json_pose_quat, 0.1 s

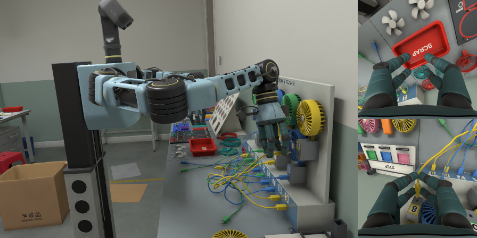R 551 -346 1021, 8 -29 -95, -4 95 -30, 0, tips 19 -5 131, 19 7 132, -19 11 130, -19 -10 130. L 377 320 964, 0 0 -100, 48 88 0, 26, tips 18 21 131, 19 -21 131, -19 -21 131, -19 21 131. Base. Camera 304 -1063 1288, -2 98 -22, 100 0 -7
{"right": {"position": [0.551, -0.346, 1.021], "rotation": [0.035, -0.025, 0.988, -0.149], "gripper": 0.000, "thumb": [0.019, -0.005, 0.131], "index": [0.019, 0.007, 0.132], "middle": [-0.019, 0.011, 0.130], "ring": [-0.019, -0.010, 0.130]}, "left": {"position": [0.377, 0.320, 0.964], "rotation": [0.001, 0.249, 0.969, 0.002], "gripper": 0.026, "thumb": [0.018, 0.021, 0.131], "index": [0.019, -0.021, 0.131], "middle": [-0.019, -0.021, 0.131], "ring": [-0.019, 0.021, 0.131]}, "base": [0.000, 0.000, 0.000]}

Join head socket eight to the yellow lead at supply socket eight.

{"right": {"position": [0.553, -0.346, 1.021], "rotation": [0.036, -0.025, 0.988, -0.148], "thumb": [0.019, 0.028, 0.104], "index": [0.019, -0.039, 0.086], "middle": [-0.019, -0.033, 0.092], "ring": [-0.019, 0.033, 0.092]}}
